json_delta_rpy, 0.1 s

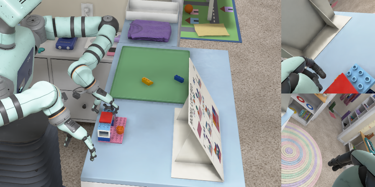R 413 -391 272, 0 0 -100, 93 -38 0, 81, tips 13 -10 103, 18 89 104, 3 90 105. L 419 6 99, 0 0 -100, -100 0 0, 35, tips 13 -7 94, 12 -72 94, 5 -36 62. Base. Camera 680 -1354 1204, -7 81 -59, 99 11 3

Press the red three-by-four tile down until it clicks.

{"left": {"thumb": {"thumb_x": 6.5, "thumb_y": -3.1, "thumb_z": 1.5}, "index": {"index_x": 0.0, "index_y": -3.5, "index_z": 1.0}, "middle": {"middle_x": 0.0, "middle_y": 0.0, "middle_z": 2.4}}}
